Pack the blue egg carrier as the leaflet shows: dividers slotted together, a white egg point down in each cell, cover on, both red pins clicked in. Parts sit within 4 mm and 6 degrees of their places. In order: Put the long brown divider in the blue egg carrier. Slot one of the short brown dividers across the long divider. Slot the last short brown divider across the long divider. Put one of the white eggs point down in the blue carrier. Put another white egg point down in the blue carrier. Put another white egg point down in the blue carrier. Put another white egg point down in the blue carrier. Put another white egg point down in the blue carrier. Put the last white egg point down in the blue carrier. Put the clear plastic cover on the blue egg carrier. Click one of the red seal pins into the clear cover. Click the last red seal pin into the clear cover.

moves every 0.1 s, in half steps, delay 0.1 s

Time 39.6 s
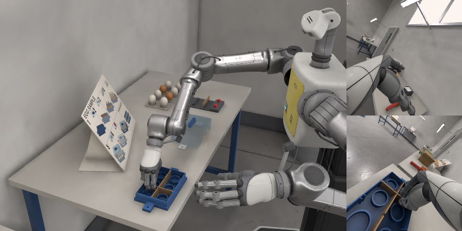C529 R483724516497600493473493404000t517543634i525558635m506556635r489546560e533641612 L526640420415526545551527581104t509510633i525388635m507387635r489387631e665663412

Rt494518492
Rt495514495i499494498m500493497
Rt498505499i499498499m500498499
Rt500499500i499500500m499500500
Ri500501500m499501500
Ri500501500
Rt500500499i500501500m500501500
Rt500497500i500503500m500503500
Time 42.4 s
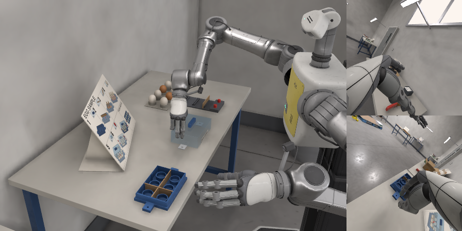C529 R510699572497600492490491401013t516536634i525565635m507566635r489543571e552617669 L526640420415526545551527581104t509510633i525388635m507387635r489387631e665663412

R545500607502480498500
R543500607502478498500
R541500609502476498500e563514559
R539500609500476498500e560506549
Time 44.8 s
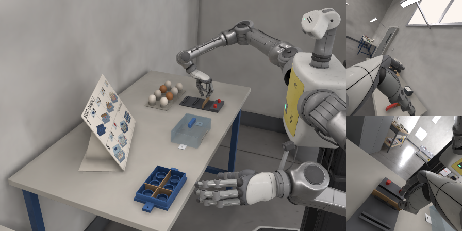C529 R545715696508600495591490460013t516536634i525565635m507566635r489543571e593629703 L526640420415526545551527581104t509510633i525388635m507387635r489387631e665663412

R502512500
hold
hold
hold
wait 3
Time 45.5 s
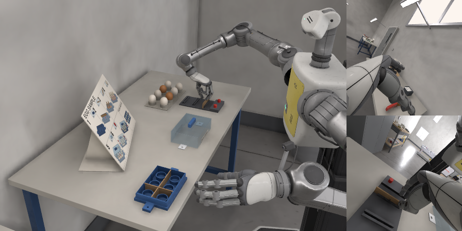C529 R545717696508600497592492461013t516536634i525565635m507566635r489543571e592631703 L526640420415526545551527581104t509510633i525388635m507387635r489387631e665663412

R502498498
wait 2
R502500500
hold
R502502500
R504510498498498500500
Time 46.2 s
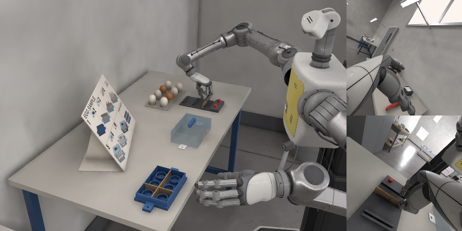C529 R545717696508600497592492461013t516536634i525565635m507566635r489543571e592631703 L526640420415526545551527581104t509510633i525388635m507387635r489387631e665663412

R504520498
R504526500
R502524500
R502516500
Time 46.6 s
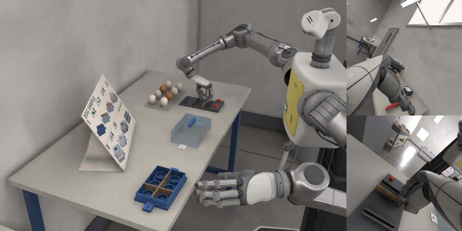C529 R545721695508600496592491462013t516536634i525565635m507566635r489543571e591633703 L526640420415526545551527581104t509510633i525388635m507387635r489387631e665663412

R502508500
hold
R502500500
hold
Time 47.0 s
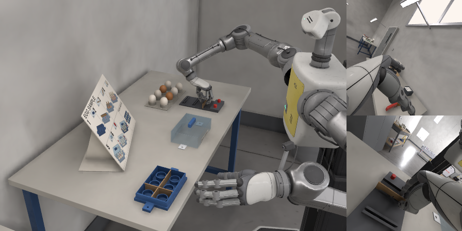C529 R545724695508600496592491462013t516536634i525565635m507566635r489543571e591634702 L526640420415526545551527581104t509510633i525388635m507387635r489387631e665663412

hold
Rt500502500i500498500m500497500
Rt501504500i500496500m500495500
Rm500495500
Rt501503500i500496500m500495500
Rt500503500i500496500m500495500
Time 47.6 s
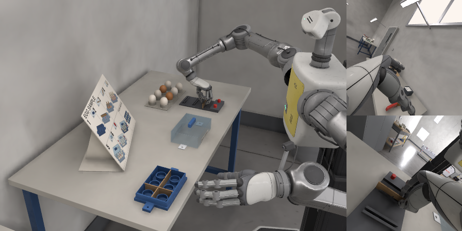C529 R545724695508600496592491462008t517539634i525563635m507562635r489543571e591635702 L526640420415526545551527581104t509510633i525388635m507387635r489387631e665663412

Rt500503500i500496500m500495500
Rt501503500i500495500m500499500
Ri500499500m499498499
Rt501510497i499497498m499494497r500500498
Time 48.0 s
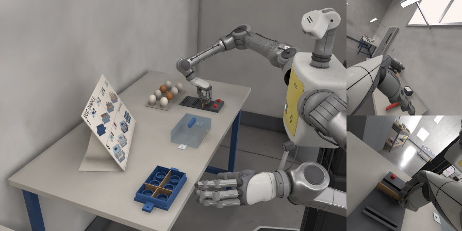C529 R545724695508600496592491462001t517541634i525558636m507558636r489543571e591634702 L526640420415526545551527581104t509510633i525388635m507387635r489387631e665663412

Rt502517493i498493496m499491495r500500497
Rt502519492i498492496m499490495r500500497
Rt502518493i498491497m499489495r500500497
R502490500t501518493r500500497
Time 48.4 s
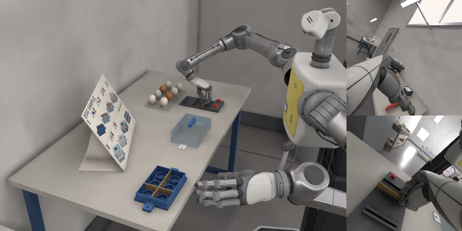C529 R545724695508600496592491462000t517543634i525557635m507557635r489543568e591635702 L526640420415526545551527581104t509510633i525388635m507387635r489387631e665663412

R502474500t501518493r500500497
R502452496500502500500t501518493r500501497
R503428490500504500500t501518493r500501497
R504414474500508500500t501518493m500491495r500501497
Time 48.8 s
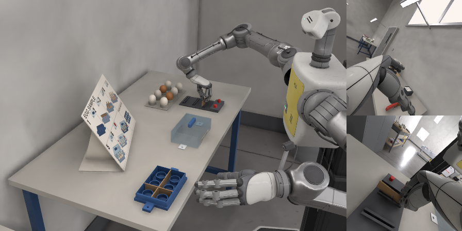C529 R545719695508600496592491461000t517543634i525557635m506556635r489544564e592632703 L526640420415526545551527581104t509510633i525388635m507387635r489387631e665663412

R504410450500512500500t501518493e518452502
R502420428500518498500t501518493r500501498e510458499
R502438409500524498500t501518493e504468498
R499460396498526498500t501518493r500502499
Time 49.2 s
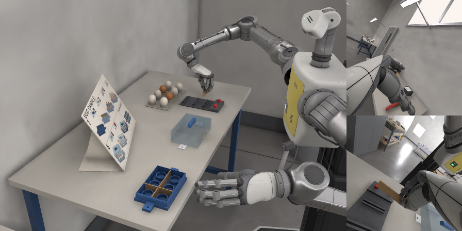C529 R545701685507600496588492453000t517543634i525557635m508556635r489545561e596622704 L526640420415526545551527581104t509510633i525388635m507387635r489387631e665663412

R499478388496528498500t501518493
R496490386496528500500t501518493
R493496386498530500500t501518493
R491498386498530500500t501518493e475500490
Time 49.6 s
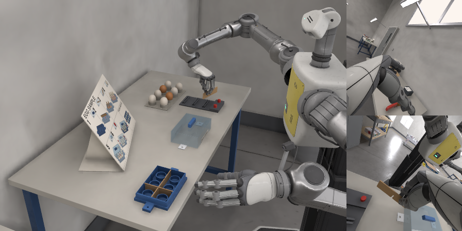C529 R544695662506600495578492437000t517543634i525557635m508556635r489547560e596620703 L526640420415526545551527581104t509510633i525388635m507387635r489387631e665663412

R486498385496530500500t501518493e469498487
R484498385496530500500t501518493e465502485
R481500387496530500500t501518493e460508483
R479500387496530502500t501518493e456510480
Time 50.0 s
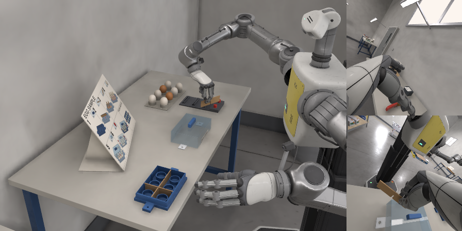C529 R541695638506600494562492422000t517543634i525557635m508556635r489547560e589620700 L526640420415526545551527581104t509510633i525388635m507387635r489387631e665663412

R475500388496530502500t501518493e454504476
R473498390498530502500t501518493m498491495
R469498390498530502500t501518493
R467498390496530500500t501518492
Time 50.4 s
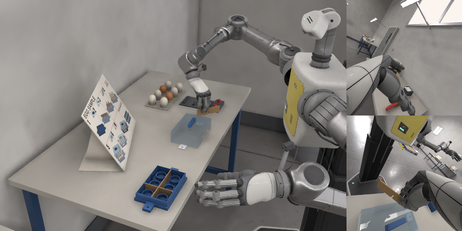C529 R536695615504600493544492411000t517543634i525557635m508556635r489547560e579620695 L526640420415526545551527581104t509510633i525388635m507387635r489387631e665663412

R463500391496530500500t500518493e440498457
R459500393496530502500t500518493
R457498395498530504500t500518493
R455498395498530504500t500518493e439488437
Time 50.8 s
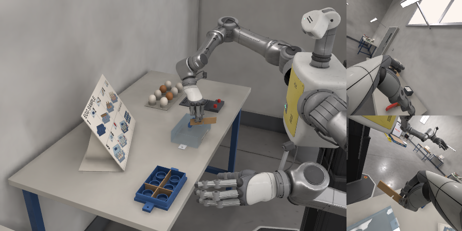C529 R527695592503600492524491403000t517543634i525557635m507556635r489547560e566620686 L526640420415526545551527581104t509510633i525388635m507387635r489387631e665663412

R451498396498530502500t500518493e438482429
R447498400498530502500t500518493e439478421
R446498400498530504500t500518493e443476414
R444500402496530504500t500518493m499492496e448472410
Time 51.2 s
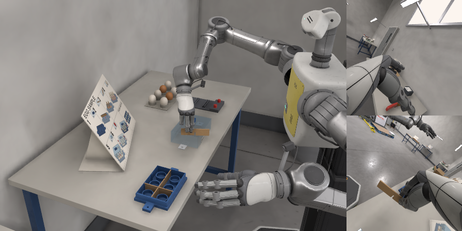C529 R517695570501600492503492400000t517543634i525557635m507556635r489547560e553617670 L526640420415526545551527581104t509510633i525388635m507387635r489387631e665663412

R442500405496528502500t500518493e452474404
R438504407498528502500t500518493e455482399
R434512407498528504500t500518493e457500397
R437526413498528504500t500518493e462526409
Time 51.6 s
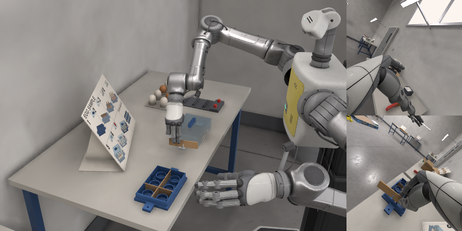C529 R504695549500600492482492402000t517543634i525557635m507556635r489547560e543612650 L526640420415526545551527581104t509510633i525388635m507387635r489387631e665663412

R439544421498526504500t500518493
R451560440498522504500t500518493
R469566462498514504500t500518493
R485558483t499518493
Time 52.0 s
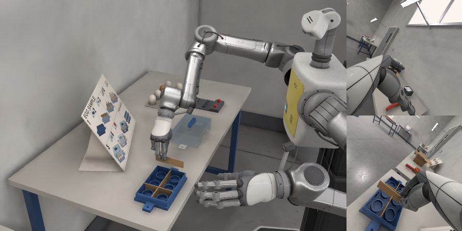C529 R491704532498600492465492407000t517543634i525557635m507556635r489547560e536620633 L526640420415526545551527581104t509510633i525388635m507387635r489387631e665663412

R496540494498502502500t499518493
R500522500498502502500t499518493
Rt499518493
Rt499518493
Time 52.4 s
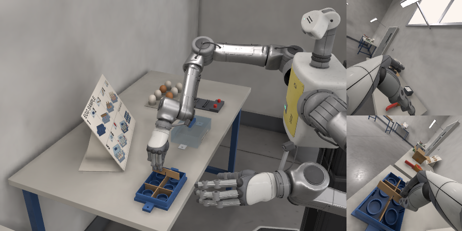C529 R489713530497600492462491408000t517543634i525557635m507556635r489547560e534630631 L526640420415526545551527581104t509510633i525388635m507387635r489387631e665663412

Rt499518493
Rt499518493
Rt499518493
Rt499518493
Rt499518493
Rt499518493
Rt499518493
Rt499518493
Rt499518493
R504498504t498518493
Rt498518493
